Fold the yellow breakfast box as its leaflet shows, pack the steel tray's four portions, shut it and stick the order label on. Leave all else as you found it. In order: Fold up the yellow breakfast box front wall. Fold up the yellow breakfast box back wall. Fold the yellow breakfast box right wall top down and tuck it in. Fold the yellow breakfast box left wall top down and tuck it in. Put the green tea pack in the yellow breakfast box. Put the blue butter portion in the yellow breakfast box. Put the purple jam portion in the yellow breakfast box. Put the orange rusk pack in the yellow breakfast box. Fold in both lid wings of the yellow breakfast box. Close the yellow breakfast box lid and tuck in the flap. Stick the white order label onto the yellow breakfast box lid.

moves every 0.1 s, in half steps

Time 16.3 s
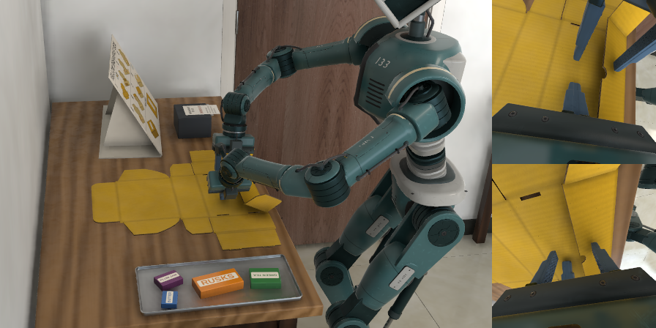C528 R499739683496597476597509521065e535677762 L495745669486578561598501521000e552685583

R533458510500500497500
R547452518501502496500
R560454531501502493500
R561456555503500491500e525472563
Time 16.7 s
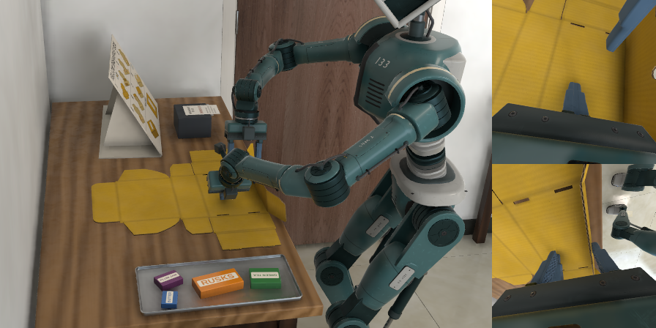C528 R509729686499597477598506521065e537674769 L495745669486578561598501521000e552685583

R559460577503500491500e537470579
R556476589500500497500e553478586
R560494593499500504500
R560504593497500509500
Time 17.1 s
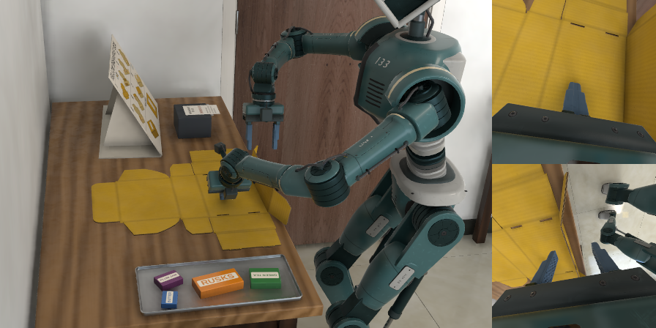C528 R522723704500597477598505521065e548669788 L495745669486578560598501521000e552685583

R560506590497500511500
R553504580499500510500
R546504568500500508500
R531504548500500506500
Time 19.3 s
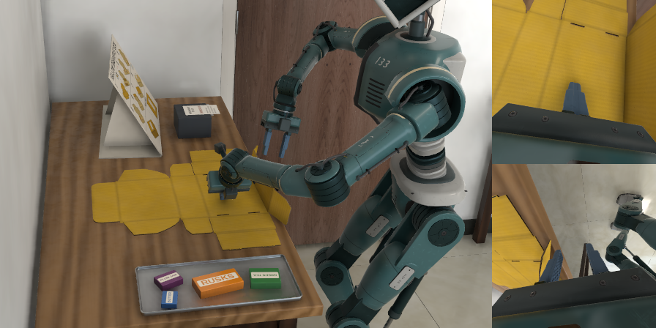C528 R528742728481594473595525521045e574670806 L495745669486578560598501521000e552685583

R416504485
R423504472
R432502464501500499500
R457500452503500491500
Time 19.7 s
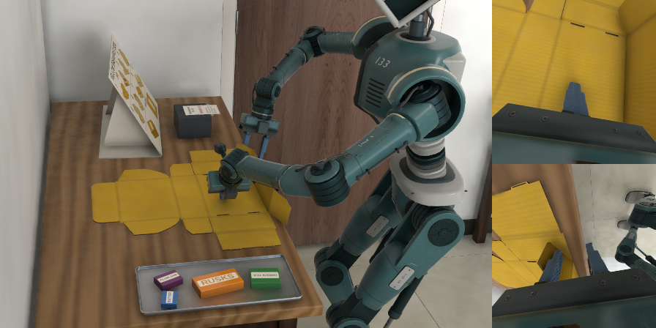C528 R512743723481594473595525521045e562672799 L495745669486578560598501521000e552685583

R480500441504500484500
R499500429504500476500
R514500424505500472500
R518498422505500477500
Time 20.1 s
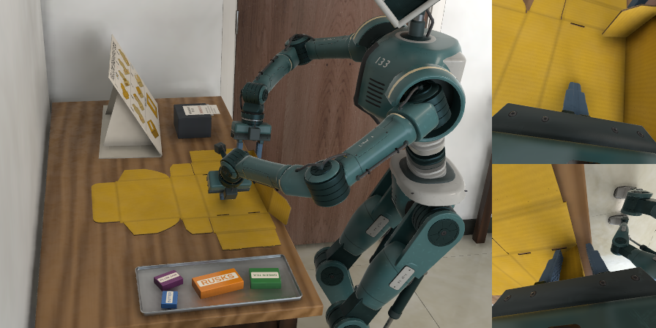C528 R511742711494597476597512521045e549676786 L495745669486578560598501521000e552685583

R518498425504500484500e453506440
R516502429501500490500
R512502433500500494500
R510504448
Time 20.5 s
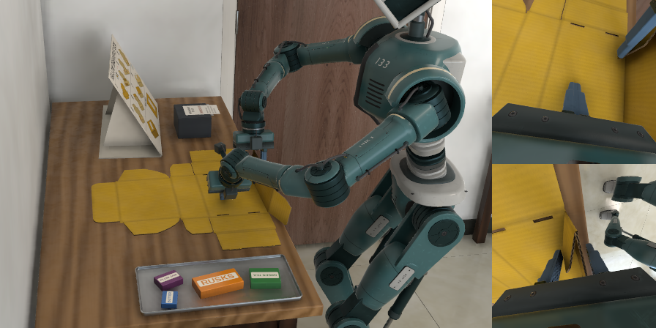C528 R515742693504598478598500521045e541678774 L495745669486578560598501521000e552685583

R505502463
R501504482
hold
R497502500
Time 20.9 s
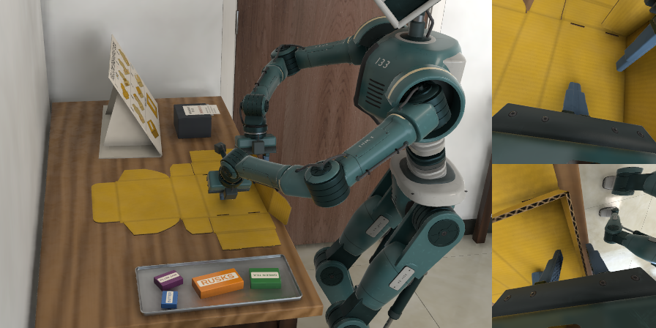C528 R517742688504597478598500521045e539679770 L495745669486578560598501521000e552685583

hold
hold
hold
hold
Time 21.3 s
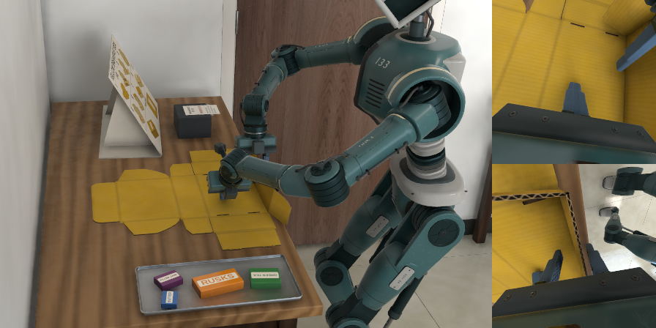C528 R517742688504597478598500521045e539679770 L495745669486578560598501521000e552685583

hold
R500502500501498499460
R501502499501498499460
R501502499500500500460
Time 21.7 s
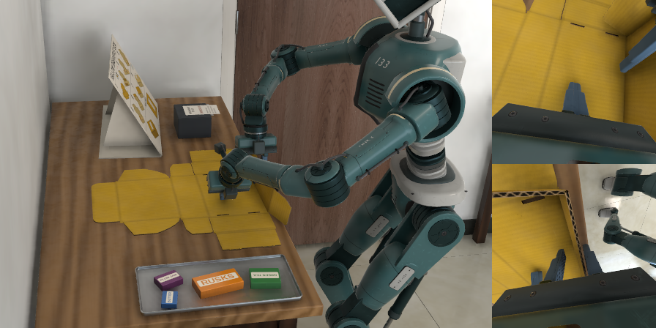C528 R517742688505598479598500522029e539679770 L495745669486578560598501521000e552685583

R503502500500500500466 L507530496
L510516490493500496500
L517498483490500496500
L524464473486500494500
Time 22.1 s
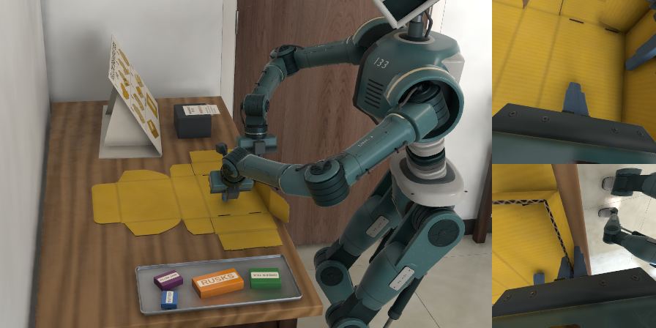C528 R517742688505598478598500522003e539679770 L497744667488581557598500521000e552684581

L524426467484500496500
R500504500 L528408463483500497500e501434465
R500506500 L538410462483500497500e508434460
R500508500 L563434461486500497500e522448455
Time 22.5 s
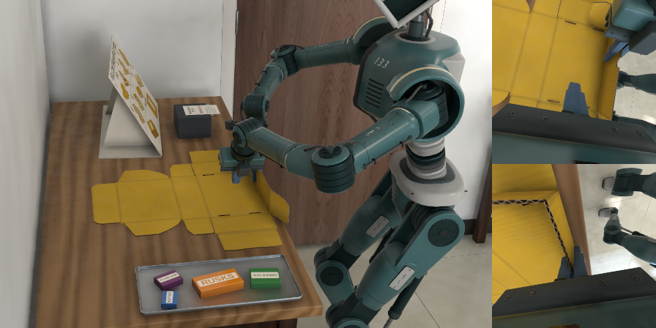C528 R517742688505598478598500522003e539679770 L505725659489588547598501522000e553671573

R500510500 L587462465487500496500
L603484470490502496500
L609496472490502496500
L612502475491500497500
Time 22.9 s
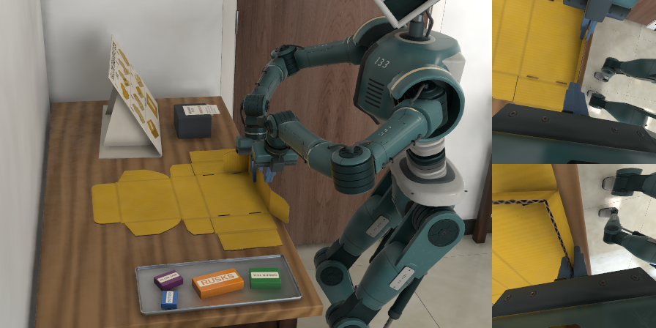C528 R517742688505598478598500522003e539679770 L527722653491591540598501522000e562666563

L604508477491500497500
L578532481
L544556490497502497500
L511570491
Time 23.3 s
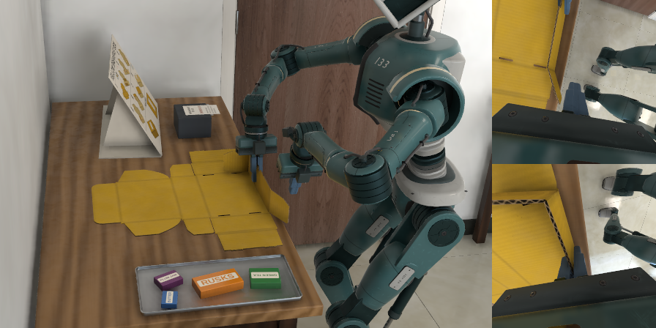C528 R517742688505598478598500522003e539679770 L541730650492593537598500521000e569669558

L489570486499500499500e504522504
L464544471e506502497
L443516458
L430502462
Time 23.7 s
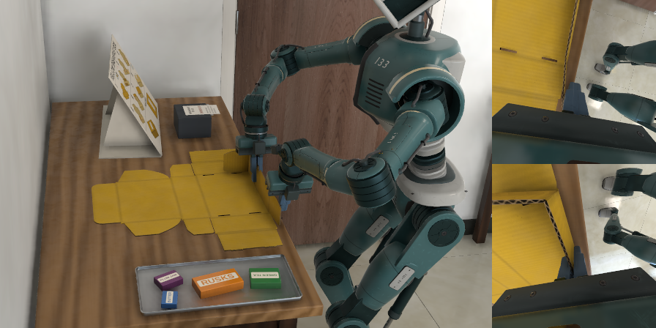C528 R517742688505598478598500522003e539679770 L533738643492593536598500522000e571670558

L423500478
L421500501
L427500523501500501500
L440500550509500503500
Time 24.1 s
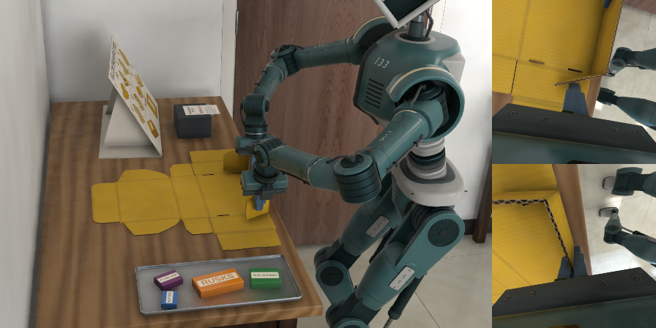C528 R517742688504598478598500521003e539679770 L517738645492592538598500521000e565671562

L458500568516500504500
L485500575520500506500e476520530
L508500575520500506500e486518520
L517500556516498504500e494514511
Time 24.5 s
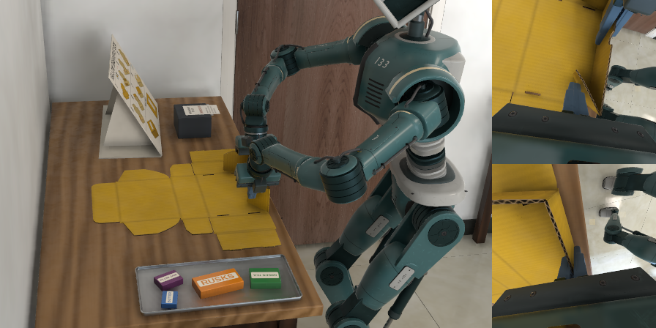C528 R517742688504598478598500521003e539679770 L515737660489586550598500521000e559675569

L517500534510498501500
L499496513
L476488496497502500500
L456474482493500499500
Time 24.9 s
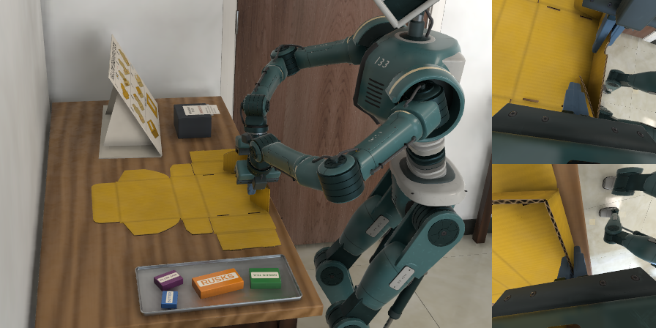C528 R517742688504598478598500521003e539679770 L513736662489585551598500521000e557675570

L445462476491500497500
L446456472493500499500
L456458473493500499500
L469468480
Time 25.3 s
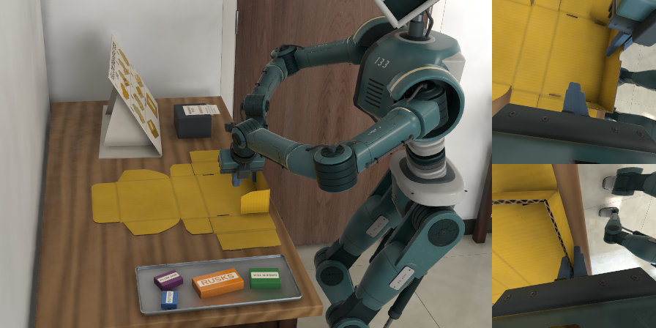C528 R517742688504598478598500521003e539679770 L502726656490588546598500521000e554670572

L480480489
L490492493
hold
hold
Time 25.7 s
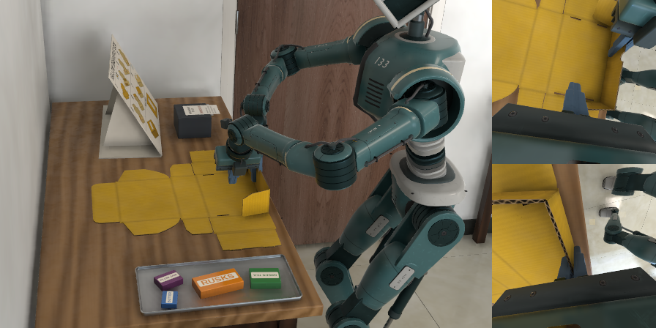C528 R517742688504598478598500521003e539679770 L501725655490588546598500521000e554669572

hold
hold
hold
L499502501
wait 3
R513502496499500499500 L496502482498484484540
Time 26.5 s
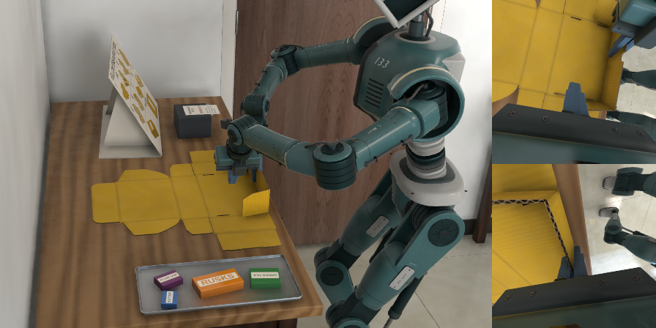C528 R517742688504598478598500521003e539679770 L501725655490588546598500521000e554669572

R523492491496500499500 L490502465498466467540
R528480486494500497500 L486500455500456458540
R528474486494500497500 L487500451500452455540
R527474487494500497500 L488500449498452453540
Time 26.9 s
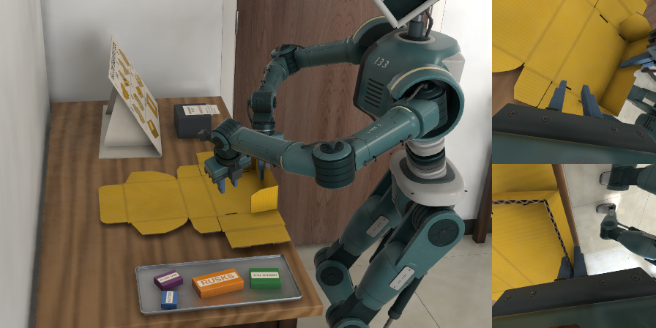C528 R523738685506597475598500521003e540679771 L498725645504589545579470553034e553668572

R527474487493500499500 L487500451500452452540
R524476490493500499500 L486500452500452452540
R520482491 L487500451497450452533
R511490494 L487498451497450452500
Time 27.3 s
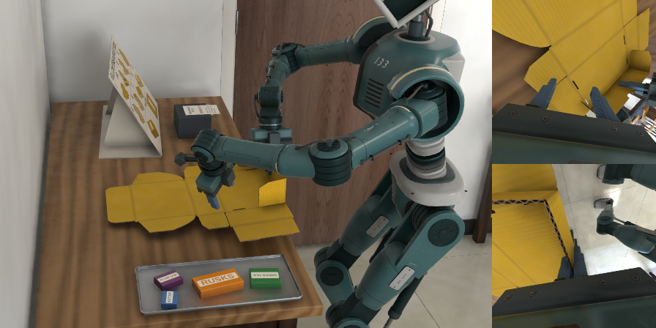C528 R528734683506596472598500521003e540678772 L495725634519585548539448576070e552668574

L486500452498452453500
L486502455500452455500
L486512458500454455500
L487542468498462462500
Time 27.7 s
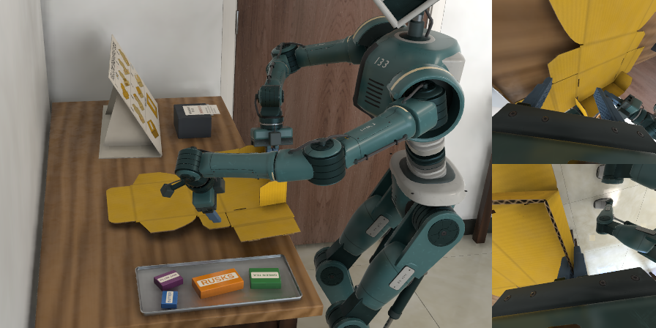C528 R528733683506596472598500521003e540678772 L492725625528578556497442581080e549669578

L490570482498472473500
L490570510498486487500
L490548535
L489518545499500501500
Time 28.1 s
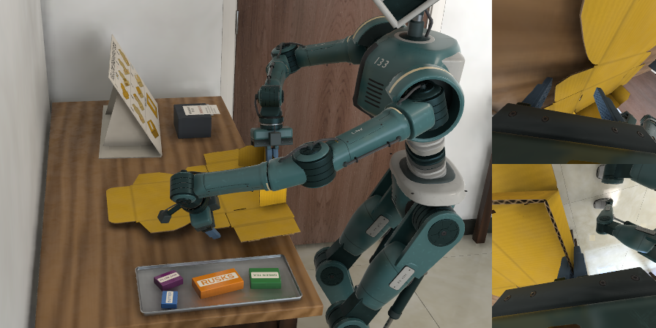C528 R528733683506596472598500521003e540678772 L490739628531574560479444580080e545676588

L490492541
L492482531
L495480525
L499488516
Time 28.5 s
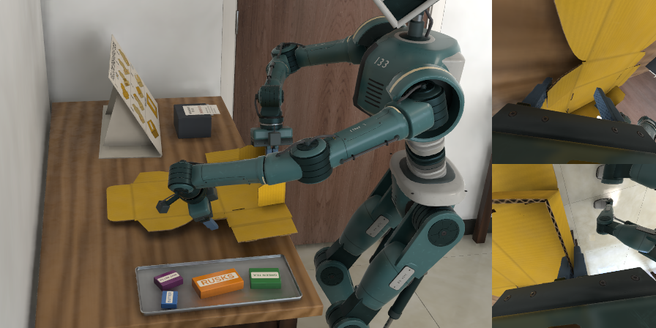C528 R528733683506596472598500519003e540678772 L488735634530575559479445581080e544675590

hold
hold
hold
L499500501500500500460
L499500501500500500460
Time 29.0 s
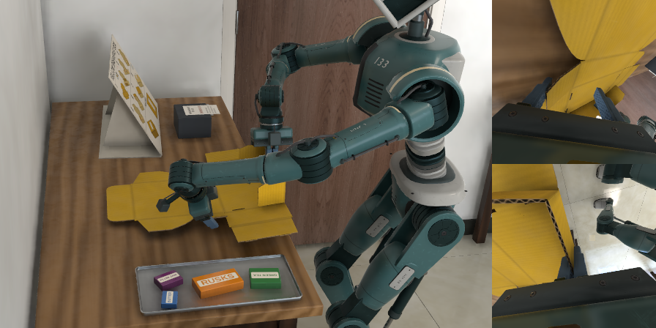C528 R528733683506596472598500519003e540678772 L489735634530575559479444581080e544675590

L500500500500500500460
L500500500500500500460
L500500500500500500460
L501500501500500500460
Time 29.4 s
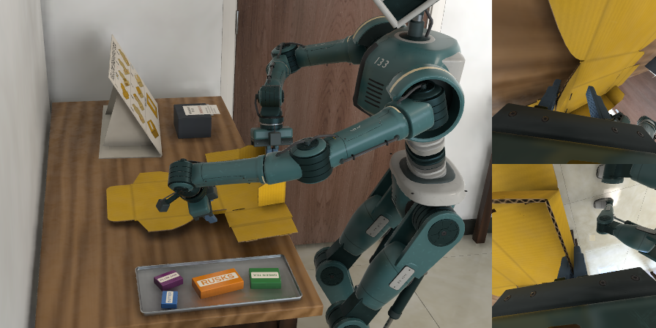C528 R528733683506596472598500520003e540678772 L488735634530575559479444581045e544675590

L501500501500500500460
L500500500500500500464
hold
hold
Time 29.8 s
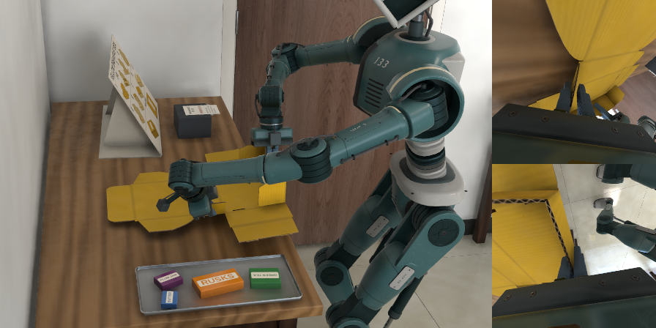C528 R528733683506596472598500520003e540678772 L489735634530575559479444581013e544675590

hold
hold
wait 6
R501502499
R500508500 L500506500500500503500
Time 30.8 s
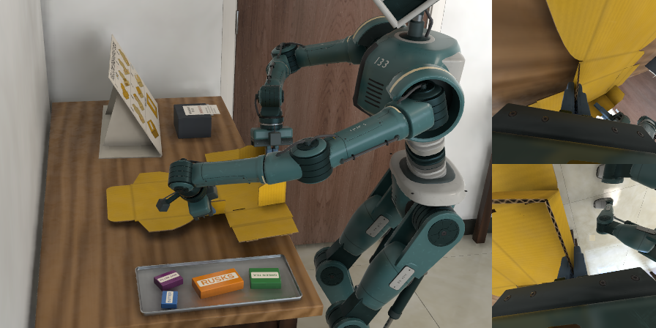C528 R528734683506596472598500520003e540678772 L489735634530575559480445581002e544675590

R501518501503498500500 L501514501
R501528501507498501500 L501524501499500507500
R501534501507498501500 L501528501499500510500
R500530500507498501500 L501524499497500509500
